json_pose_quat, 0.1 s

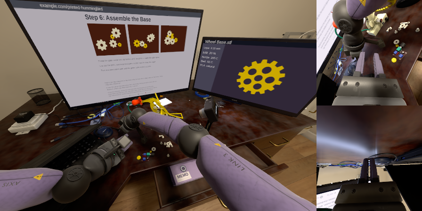R 553 58 24, 43 50 -75, -79 62 -4, 4. L 421 25 100, 74 -57 -35, -62 -39 -68, 21. Head -15 34. Camera 155 -22 423, 80 -21 -57, -26 -97 0
{"right": {"position": [0.553, 0.058, 0.024], "rotation": [0.323, -0.416, 0.839, 0.137], "gripper": 0.004}, "left": {"position": [0.421, 0.025, 0.100], "rotation": [0.043, -0.610, 0.552, -0.567], "gripper": 0.021}, "head": [-0.261, 0.595]}

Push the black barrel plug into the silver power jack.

{"right": {"position": [0.544, 0.051, 0.039], "rotation": [0.315, -0.449, 0.825, 0.139], "gripper": 0.000}, "left": {"position": [0.420, 0.025, 0.100]}}
